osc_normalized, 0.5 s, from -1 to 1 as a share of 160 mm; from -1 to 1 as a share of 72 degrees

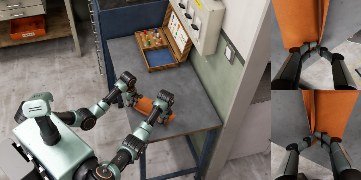R 659 -84 823, 6 5 -100, 98 16 7, 0, tips 0 -10 144, 12 3 146, -12 3 146. L 624 134 824, 7 -2 -100, -98 -16 -7, 0, tips 0 8 145, 12 -6 147, -12 -5 146. Base. Camera -145 -682 2267, 45 46 -76, 69 -72 -3

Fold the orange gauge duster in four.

[0.004, 0.000, 0.007, 0.000, 0.000, 0.000, 0.46, 0.000, -0.192, 0.036, 0.000, 0.220, 0.028, 0.000, 0.196, 0.028, 0.002, -0.002, 0.009, 0.000, 0.000, 0.000, 0.47, 0.000, 0.218, 0.045, 0.000, -0.202, 0.027, 0.000, -0.195, 0.031, 0.000, 0.000, 0.000]
